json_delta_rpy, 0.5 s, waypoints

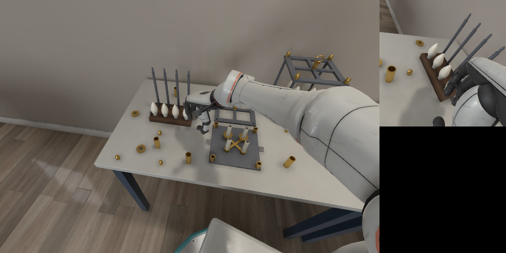R 444 386 950, -6 6 -100, 54 84 2, 30, tips 23 31 156, 23 102 158, 9 62 105, -14 58 92, -31 57 83. Base. Head 27 49. Camera 10 192 1487, 58 29 -76, 45 -89 0

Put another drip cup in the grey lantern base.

{"arm": {"position": {"x": -114.3, "y": 156.5, "z": -51.7}, "rotation": {"roll": -0.1, "pitch": -1.3, "yaw": 23.7}, "thumb": {"thumb_x": 0.0, "thumb_y": 0.1, "thumb_z": 0.0}, "index": {"index_x": 0.0, "index_y": 0.2, "index_z": 0.1}, "middle": {"middle_x": 0.0, "middle_y": 0.1, "middle_z": -0.3}, "ring": {"ring_x": 0.0, "ring_y": -0.6, "ring_z": 0.7}, "little": {"little_x": 1.1, "little_y": -1.9, "little_z": 1.5}}}
